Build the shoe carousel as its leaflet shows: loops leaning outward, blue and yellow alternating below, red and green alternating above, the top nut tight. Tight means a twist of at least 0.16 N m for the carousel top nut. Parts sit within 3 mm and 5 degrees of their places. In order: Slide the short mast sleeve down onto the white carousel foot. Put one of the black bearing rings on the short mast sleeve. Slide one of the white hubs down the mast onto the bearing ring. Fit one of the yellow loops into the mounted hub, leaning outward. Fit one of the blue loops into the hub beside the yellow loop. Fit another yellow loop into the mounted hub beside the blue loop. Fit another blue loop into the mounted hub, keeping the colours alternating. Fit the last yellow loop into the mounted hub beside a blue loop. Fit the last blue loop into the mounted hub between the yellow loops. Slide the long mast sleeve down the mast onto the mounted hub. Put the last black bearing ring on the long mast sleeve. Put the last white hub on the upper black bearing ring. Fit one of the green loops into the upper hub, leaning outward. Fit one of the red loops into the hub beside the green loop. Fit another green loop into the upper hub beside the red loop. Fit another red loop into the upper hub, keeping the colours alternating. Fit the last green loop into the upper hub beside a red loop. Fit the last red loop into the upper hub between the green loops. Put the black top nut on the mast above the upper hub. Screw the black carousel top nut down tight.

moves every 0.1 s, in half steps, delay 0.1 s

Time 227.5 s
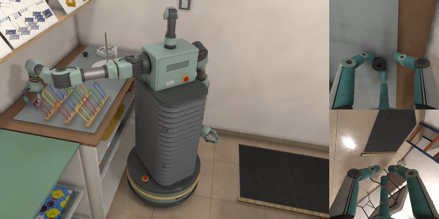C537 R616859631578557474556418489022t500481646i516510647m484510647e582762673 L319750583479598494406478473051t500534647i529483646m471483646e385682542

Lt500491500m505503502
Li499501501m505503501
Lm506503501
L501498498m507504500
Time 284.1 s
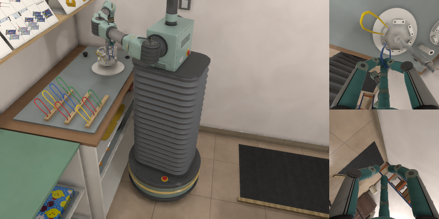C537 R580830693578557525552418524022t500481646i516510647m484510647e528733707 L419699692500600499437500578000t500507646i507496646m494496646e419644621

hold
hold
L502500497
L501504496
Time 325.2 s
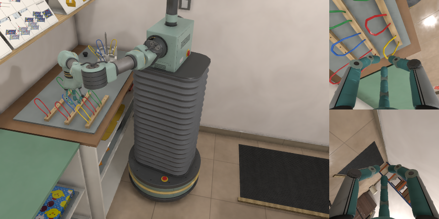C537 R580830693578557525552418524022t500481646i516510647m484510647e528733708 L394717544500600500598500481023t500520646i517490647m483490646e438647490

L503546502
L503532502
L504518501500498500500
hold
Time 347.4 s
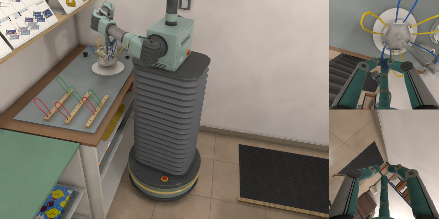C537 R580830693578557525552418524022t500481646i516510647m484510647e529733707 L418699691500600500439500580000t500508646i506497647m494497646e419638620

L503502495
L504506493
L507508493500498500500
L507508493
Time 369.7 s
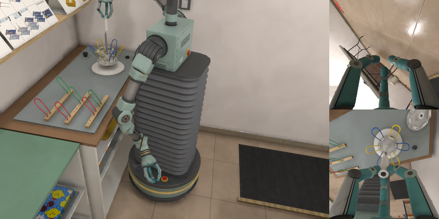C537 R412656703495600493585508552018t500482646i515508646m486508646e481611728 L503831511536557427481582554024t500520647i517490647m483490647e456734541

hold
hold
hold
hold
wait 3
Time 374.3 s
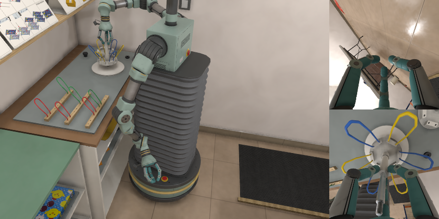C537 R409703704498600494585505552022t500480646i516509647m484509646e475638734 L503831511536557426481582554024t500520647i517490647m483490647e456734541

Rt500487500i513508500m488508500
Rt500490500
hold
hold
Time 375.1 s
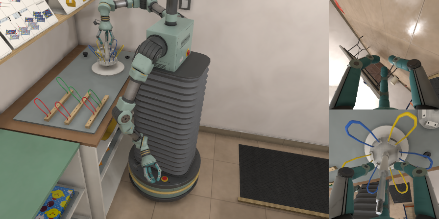C537 R409701704498600494585505552052t500466646i530517647m471517647e476636734 L503831511536557426481582554024t500520647i517490647m483490647e456734541

R512428577504568491500
R516436606506598487500
R520460623509620487500
R522490627510634488500e515508514
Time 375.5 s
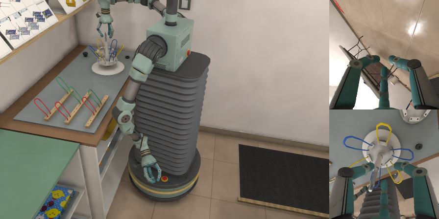C537 R410692714501600496596501527052t500466646i530517647m471517647e478631734 L503831511536557427481582554024t500520647i517490647m483490647e456734541

R524520621511640490500
R525544612513640492500
R529560598514640493500
R533570584515640491500
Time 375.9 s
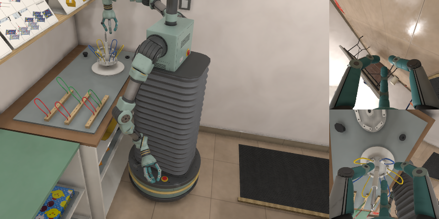C537 R413692733505600499590495457052t500466646i530517647m471517647e481633737 L503831511536557426481582554024t500520647i517490647m483490647e456733541

R540578567518640490500
R545582551521638490500
R550586540527638489500
R553590532528638490500
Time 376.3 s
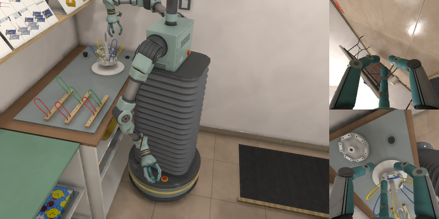C537 R419706745511599502528499404052t500466646i530517647m471517647e484643741 L503831511536557426481582554024t500520647i517490647m483490647e456734541

R554592531533638490500
R555592529534636491500
R552588522538634494500
R552584512539628495500
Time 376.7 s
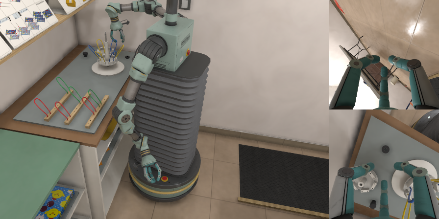C537 R428720751521598507458515410052t500466646i530517647m471517647e485652743 L503831511536557426481582554024t500520647i517490647m483490647e456733541

R548576500538614496500
R544568488534594496500
R538562486525566498500
R531560489516540498500
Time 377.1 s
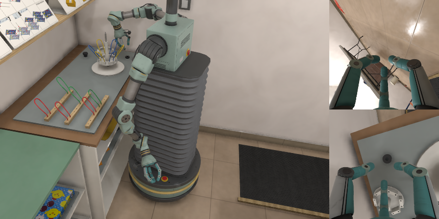C537 R434731752528595511420529448052t500466646i530517647m471517647e487659743 L503831511536557426481582554024t500520647i517490647m483490647e456733541

R524550496
hold
R507514500
hold
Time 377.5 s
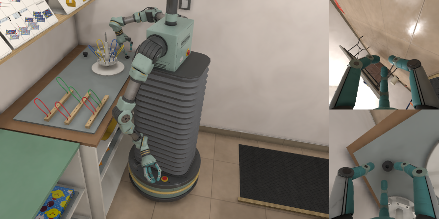C537 R438739750531594512412533465052t500466646i530517647m471517647e488664743 L503831511536557426481582554024t500520647i517490647m483490647e456733541

hold
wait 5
R502496497
hold
hold
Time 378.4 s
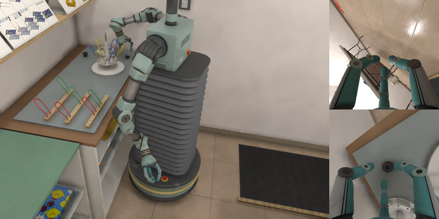C537 R438740750531594512412533465052t500466646i530517647m471517647e488664743 L503831511536557426481582554024t500520647i517490647m483490647e456733541

R501496498
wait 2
R505512503
R509526508
R512538510
R514540512
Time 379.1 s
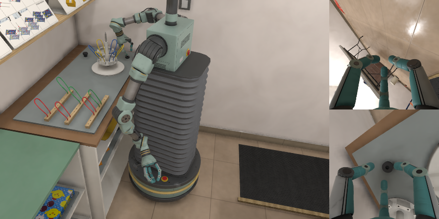C537 R439742751531594512412533465052t500466646i530517647m471517647e488666743 L503831511536557426481582554024t500520647i517490647m483490647e456733541

R513540509
R516536505
R511524502
hold
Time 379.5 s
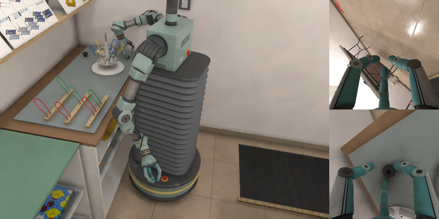C537 R441749753531594512412533465052t500466646i530517647m471517647e489670743 L503831511536557426481582554024t500520647i517490647m483490647e456733541

hold
hold
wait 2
Rt500510501i493496500m505497501
Ri495497502
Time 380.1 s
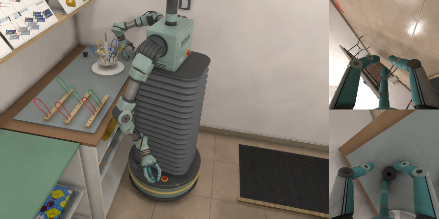C537 R441750753531594512412533465052t500466646i530517647m471517646e489670743 L503831511536557426481582554024t500520647i517490647m483490647e456733541

Rt500509500m505497501
Rm506498501
Rm507497500
Ri499500500m508496499
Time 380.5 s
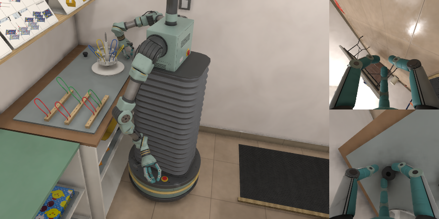C537 R441749753531594512412533465037t500477647i525514648m476513648e489670743 L503831511536557426481582554024t500520647i517490647m483490647e456733541

Rm508497498
Rm506499499
hold
Ri498499500m505501499
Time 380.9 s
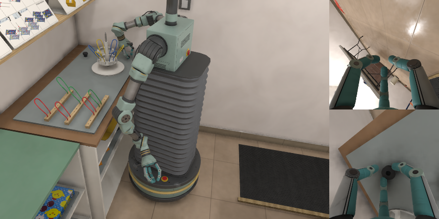C537 R441749753531594512412533465035t500477647i526514648m478511648e489670743 L503831511536557426481582554024t500520647i517490647m483490647e456733541

hold
hold
hold
R503480499
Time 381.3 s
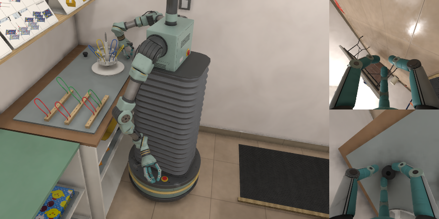C537 R441749753531594512412533465036t500477646i526514648m478512649e489670743 L503831511536557426481582554024t500520647i517490647m483490647e456733541

R501458498i499498500
R496420495i497498499
R492390490
R486364481500502500500i496500499
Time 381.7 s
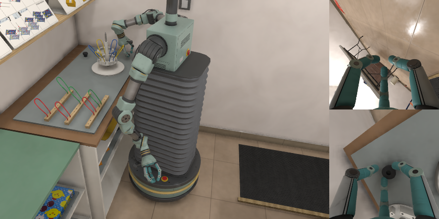C537 R441743753531594512412533465036t500477646i527513649m479512648e490667744 L503831511536557426481582554024t500520647i517490647m483490647e456734541

R481350471
R475346455
R470346440500502500500
R463350428
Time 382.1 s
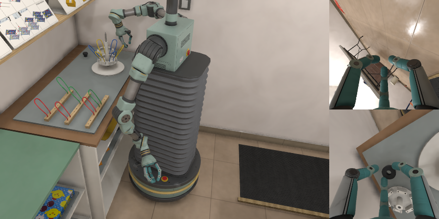C537 R437721748531594512412533466036t500477646i527513649m479512648e489655745 L503831511536557426481582554024t500520647i517490647m483490647e456733541

R456356421500502500500
R448364416
R437370411
R427380407501502498500
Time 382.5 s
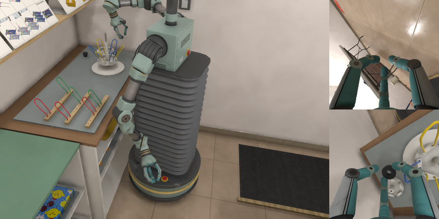C537 R430700737530595512412533467036t500477646i527513649m479512648e483641741 L503831511536557426481582554024t500520647i517490647m483490647e456733541

R418386403
R414394401500502500500
R414400398500502500500
R424418400
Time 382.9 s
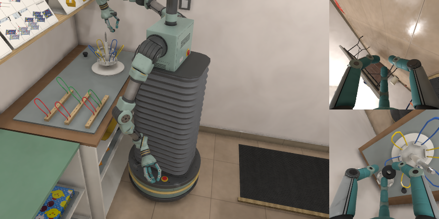C537 R416681720531594511411533468036t500477646i527513649m479512648e467627723 L503831511536557426481582554024t500520647i517490647m483490647e456733541

R435438405
R455464423
R471486445
R486498470
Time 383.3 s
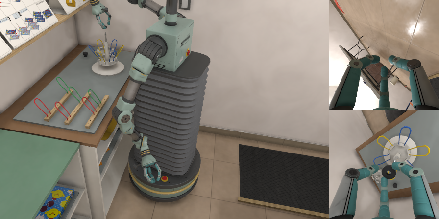C537 R407673708532594512411534468036t500477646i527513649m479512648e460623711 L503831511536557427481582554024t500520647i517490647m483490647e456733541

hold
R501500496499502502500
R503498499
hold
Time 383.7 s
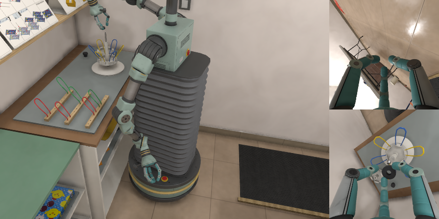C537 R405674706531594511411533468036t500477646i527513649m479512648e457623707 L503831511536557427481582554024t500520647i517490647m483490647e456734541

hold
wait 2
R506500502
hold
hold
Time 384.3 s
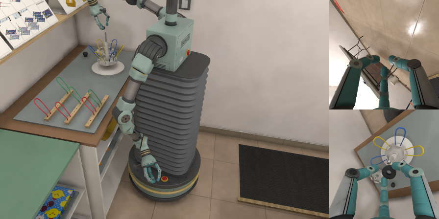C537 R406674706531594511411533469036t500477646i527513649m479512648e457623707 L503831511536557427481582554024t500520647i517490647m483490647e456733541

hold
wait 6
R520506499498500499500
R533516498495500497500
R533526498
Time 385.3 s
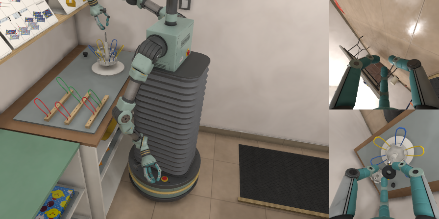C537 R406674706531594511411533469036t500477646i527513649m479512648e458623708 L503831511536557427481582554024t500520647i517490647m483490647e456733541

R524532499
R513532499
R506530499
R504526498
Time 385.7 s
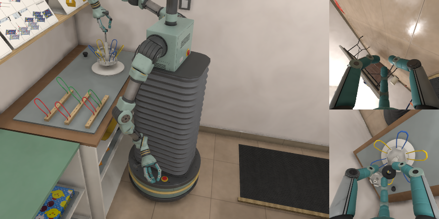C537 R410679706532594509411534468036t500477646i527513649m479512648e460627714 L503831511536557426481582554024t500520647i517490647m483490647e456733541

R503524499
R504516501
hold
hold
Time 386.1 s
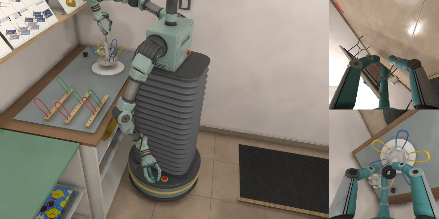C537 R410683705533594509412534468036t500477646i527513649m479512648e460629715 L503831511536557427481582554024t500520647i517490647m483490647e456733541

hold
hold
R503524499
R503548499
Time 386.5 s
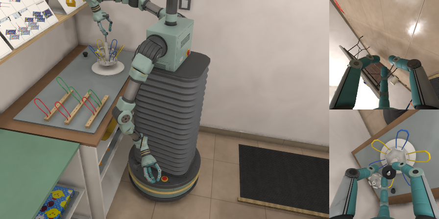C537 R410683706533594509411534468036t500477646i527514649m479512648e460629715 L503831511536557427481582554024t500520647i517490647m483490647e456733541

R503566499
R504568501
R504556501e493550507
R504542501
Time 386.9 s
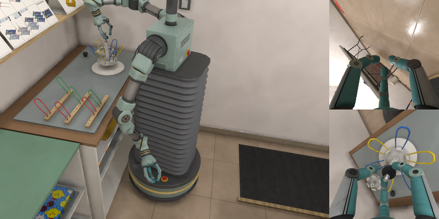C537 R410693705533594509412534468036t500477646i527514649m479512648e460637717 L503831511536557427481582554024t500520647i517490647m483490647e456734541

R503526499
hold
hold
hold
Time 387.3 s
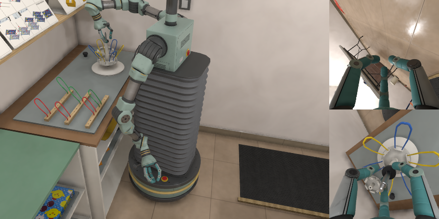C537 R410697705533594509411534468036t500477646i527514649m479512648e459640718 L503831511536557427481582554024t500520647i517490647m483490647e456734541

Ri497500499m503500499
Ri499500500m501500500
Rt500499500i501501500m499501500
Rt500497500i502502500m498502500
R504498501t500496500i503502500m497502500
Rt500495500i504503500m496503500
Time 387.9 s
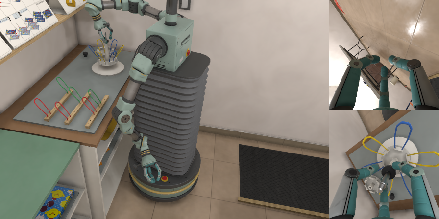C537 R410697705533594509411534468038t500476647i528514648m478513648e459640717 L503831511536557427481582554024t500520647i517490647m483490647e456734541

Rt500491500i506504499m490506499
Rt500492500i502503499m492504499
Ri499501499m495502499
hold
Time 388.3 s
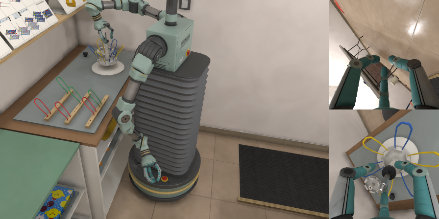C537 R410697705533594509411534468055t500466647i533518648m470518647e459640718 L503831511536557427481582554024t500520647i517490647m483490647e456734541

R502494501i498500499m500500499
R496476499
R484458502
R465450513501496506500
